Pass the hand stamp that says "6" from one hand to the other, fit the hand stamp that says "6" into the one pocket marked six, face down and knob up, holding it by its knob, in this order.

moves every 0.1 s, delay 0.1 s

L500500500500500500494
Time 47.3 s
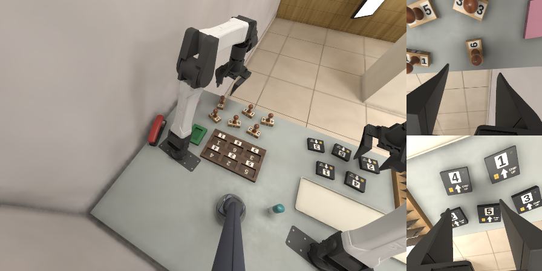C559 R642628294499600499421500561075 L524627384499600498420500560075

L500502503501496499500
L500504508503490498493
L501508512506483497500
L501510516507477496494
L501509516507477495500
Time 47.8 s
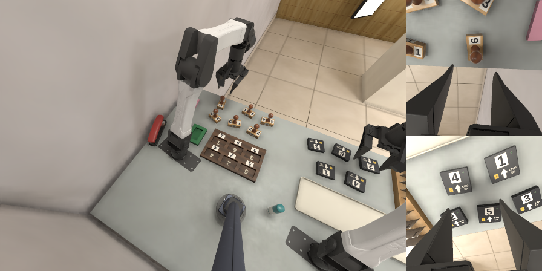C559 R642628294499600499421500561075 L525631388502600504410500544056

L501506514506482496500
L500502509505488497500
hold
hold
hold
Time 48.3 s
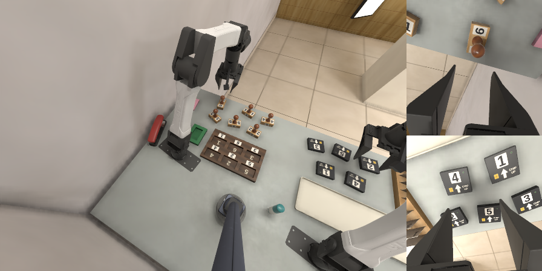C559 R642628294499600499421500561075 L526633391505599510404502528056

L499506502496500501500
L500515502491500502500
L500524504486500503500
L499528504484501503500
L499530504484501503500
L499530503485501503500
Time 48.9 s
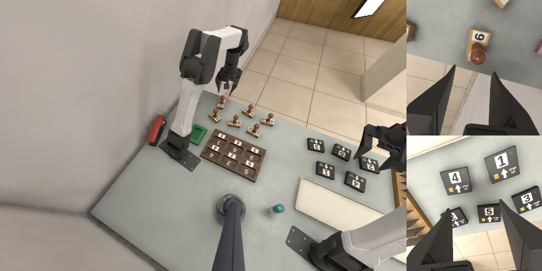C559 R642628294499600499421500561075 L526642392501600491404504528056

L499529503487501502500
L499526502489500502500
L500520501492500502500
L500514500495500501500
L499508500497500500500
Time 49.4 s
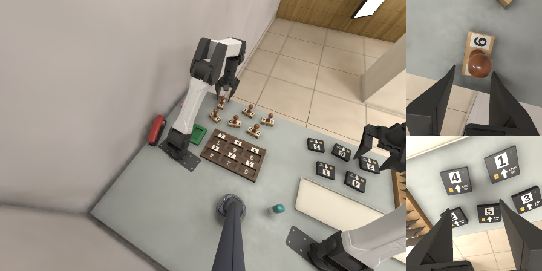C559 R642628294499600499421500561075 L526653393497597474404504528056

hold
hold
L500503500498500500460
L500503500498500500460
L499503501499500500460
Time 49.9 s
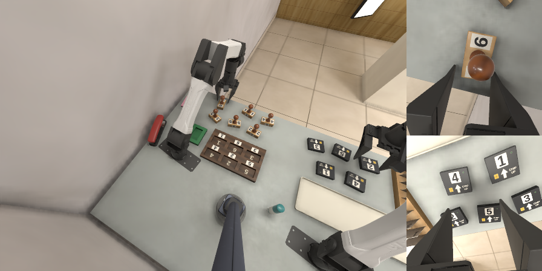C559 R642628294499600499421500561075 L526654393497596473404504528045

L499502501499500499465
R498499501501501500493 L500500500500500499500
R490491508503505500500 L504488498505499497500
R480483517507511500494 L510474495510496494500
R470475529511518501500 L522464486513488491500
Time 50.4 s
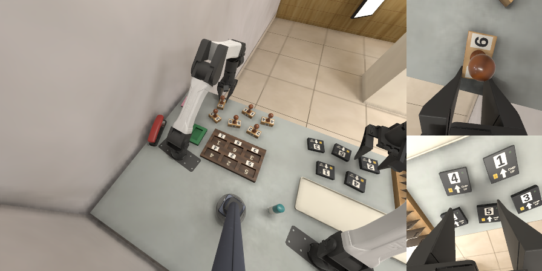C559 R640627296498600501423498564062 L526653392499597476404505527034

R463469538514523501493 L536462476514481488500
R459468540515525503500 L544467467511477486500
R456470538514525505494 L545473463507476486500
R455475536512524508500 L543478461503475485500
R453479536511524511493 L543481461501476483500
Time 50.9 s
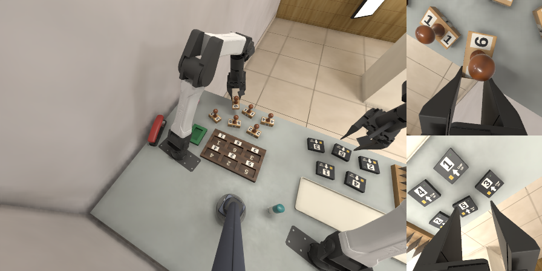C559 R618615315495597522459478588049 L547637378525597499404525492034

R452481538511524513500 L544481461498477482500
R451482538510524515500 L546481461495478480500
R452485538509523517500 L546482461493479479500
R453488537507522518500 L545484460491481479500
R459495533504518517500 L538486465490485481500
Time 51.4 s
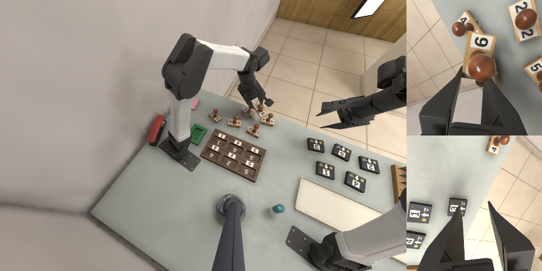C559 R598609332485591539500461592042 L566631361550586506423548458034

R466500527502514515500 L530488472491489484500
R474503520501510512500 L522490480493493488500
R482505513500506508500 L515492487496495492500
R489506507499503505500 L509494492498497495500
L504495495
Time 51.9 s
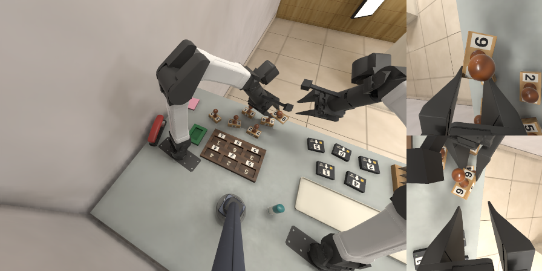C559 R585606342476585547526459587042 L578628352565576506441555441034

R497506502
hold
R497505501
R492504498501500502500
R486504495503500503500
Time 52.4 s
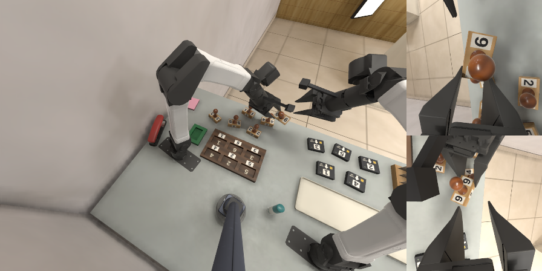C559 R584607343476585547527459587042 L578628351565576506441555440034

R481506492504500503500
R479505493505500503500
R480508496505500503500
R484512500
R489517503501500502500
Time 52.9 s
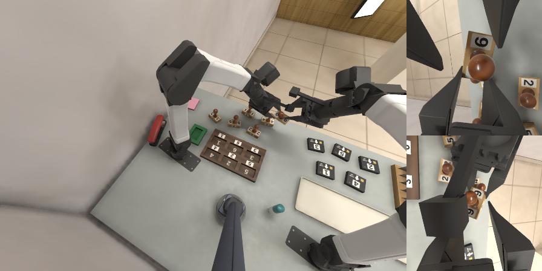C559 R576613341472582551529457585042 L578628351565576506441555440034

R492519505
R495517506499500501500
R496515505
hold
hold
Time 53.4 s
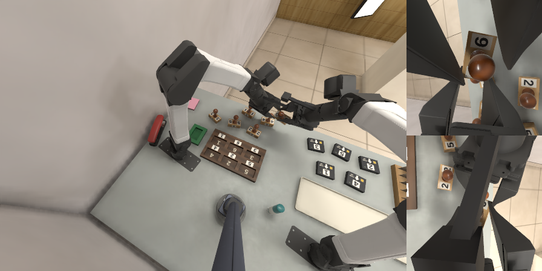C559 R573618343471581551529456585042 L578628351565576506441555440034

hold
R498505500499500500460
R498505500499500500460
R499505500499501500464
R499506499
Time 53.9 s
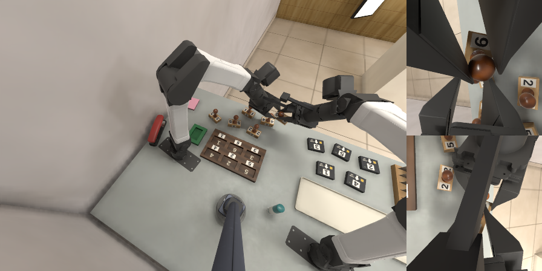C559 R573618343471581552529456585022 L578628351565576505441555440034

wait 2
L502494500501500498517
hold
L502494499
hold
R499505499 L498496502500500498500
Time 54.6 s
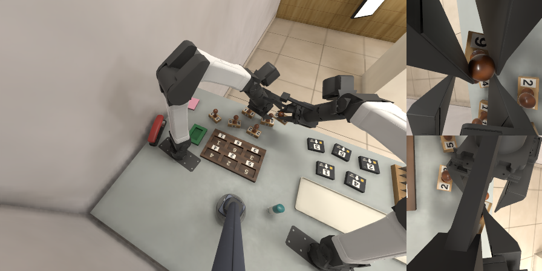C559 R573618343471581552529456585022 L578628351565576505441555441051

R500503499499500500500 L491498506500500500500
R494502497498498502500 L485498511
R482501492496494504500 L480498518500500500500
R471500486494490508500 L474498523
R462498481493486511500 L467498525
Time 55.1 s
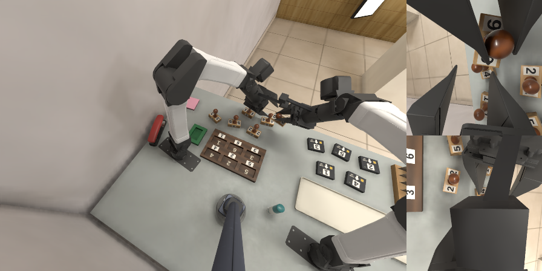C559 R568619340464582545526462589022 L572628358565576506441555440051

R457501477492485512500 L462498527
R456507474491485512500 L461498528
R456513474491486512500 L465499525
R458519475491487512500 L473500520
R460524476491488512500 L483499514
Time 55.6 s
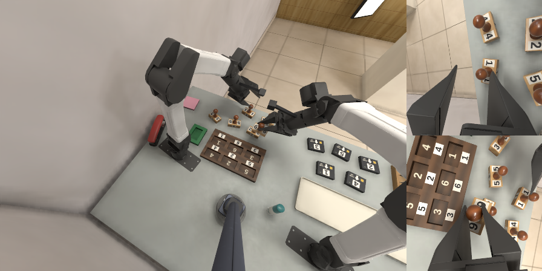C559 R548623328441577523510478597022 L555628371564576506441554440051

R462527477490489512500 L492499508499500499500
R467526479491490510500
R473522483493492508500
R481516487495494506500
R486512491496496505500
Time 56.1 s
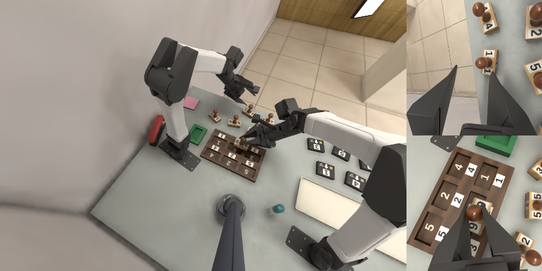C559 R533634319428569504498491600022 L553628373565576506441554440051

R491508494
R494505496498498502500
hold
hold
hold
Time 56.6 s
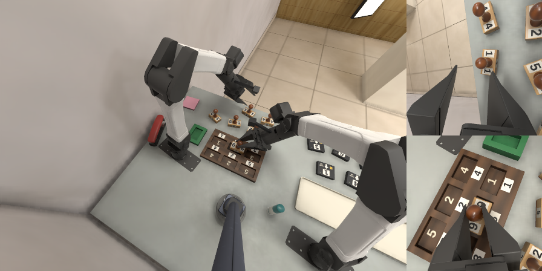C559 R532635318427569502496493600022 L553628373565576506441554440051

R497499501498500502500
R497499503497501502500
R496498503496501502500
R495497503496500502500
R496497504496500503500
R497498504496501503500
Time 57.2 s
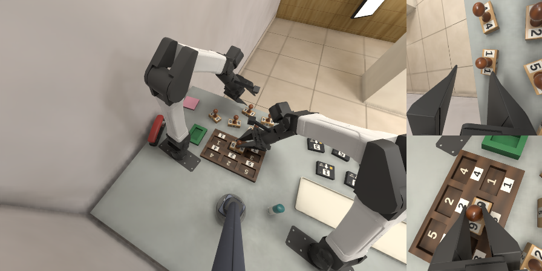C559 R531635319427568500498497600022 L553628373565576506441554440051

R496498502496501502500
R495498502496501502500
R496498504496501502500
R497499503
R497499502498500502500
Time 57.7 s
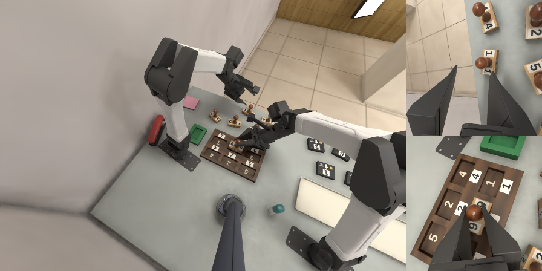C559 R531635321426567498500502600022 L553628373565576506441554440051

R497498501498500502500
hold
hold
R498504500
R499509499498500501500
